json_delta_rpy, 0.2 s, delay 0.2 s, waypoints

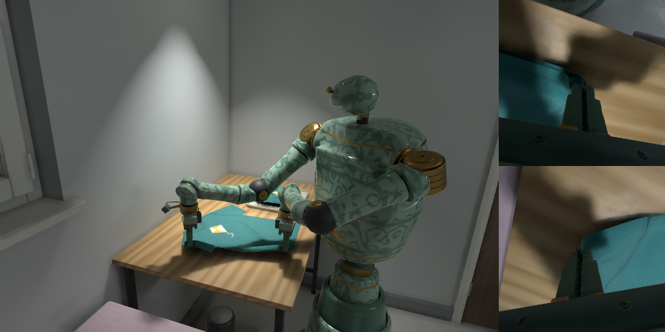R 592 -283 70, 4 5 -100, -18 -98 -5, 5. L 269 -108 56, 5 5 -100, 67 74 7, 3. Base. Camera 871 763 704, -43 -85 -30, -89 45 2

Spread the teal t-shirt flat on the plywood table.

{"right": {"position": {"x": -0.6, "y": -3.4, "z": 15.4}, "rotation": {"roll": 1.0, "pitch": -0.5, "yaw": -0.5}, "grip": 0.06}, "left": {"position": {"x": 2.2, "y": 3.7, "z": 8.6}, "rotation": {"roll": 1.0, "pitch": -1.0, "yaw": -0.5}, "grip": 0.00}}
